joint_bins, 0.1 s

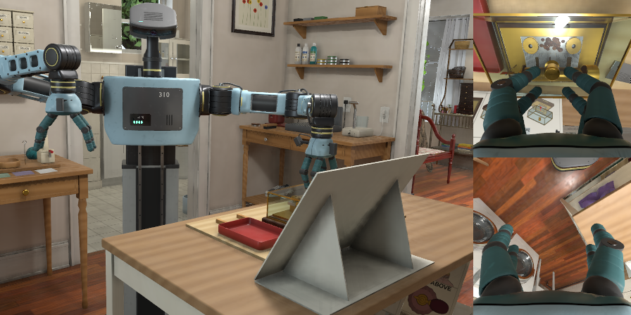R joints 113 56 -96 106 -74 99 144, 447 -235 241, 0 0 -100, 7 100 0, 112, tips 19 -66 131, 19 66 131, -19 66 131, -19 -66 131. L joints 87 70 -83 82 -92 94 135, 496 446 137, 0 0 -100, -53 85 0, 33, tips 19 25 131, 19 -25 131, -19 -25 131, -19 25 131. Torso joints 674. Base. Camera 1703 -63 435, -96 21 -18, 21 98 3

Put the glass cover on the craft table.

128 128 128 128 128 128 128 255 128 128 128 128 128 128 128 128 128 128 128 128 128 128 128 128 128 128 128 23 128 130 126 128 131 125 128 131 125 128 125 125 128 128 128 128
